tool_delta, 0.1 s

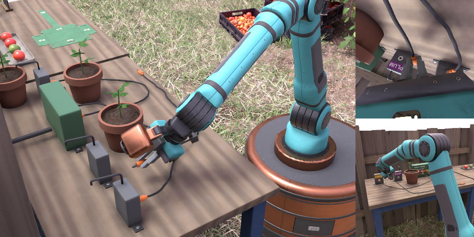R -116 789 943, -66 75 4, 50 48 -72, 13. Camera 1661, -1 57 82, 100 2 0

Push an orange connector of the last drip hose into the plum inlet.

R493490517505503504488
